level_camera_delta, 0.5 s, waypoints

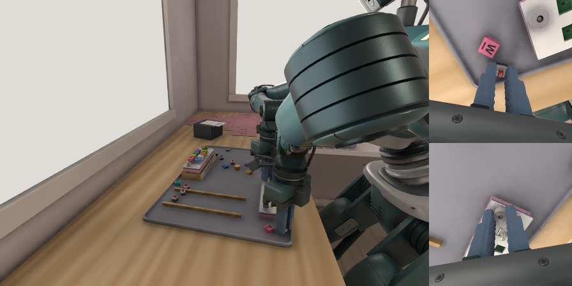R 167 350 677, 0 100 0, 90 0 43, 15. L 159 364 458, 0 100 0, 77 0 64, 13. Base. Camera 390, 0 33 94, 100 0 0

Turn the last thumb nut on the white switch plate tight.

R500500500499397500515 L500501500500500499487 B499500500
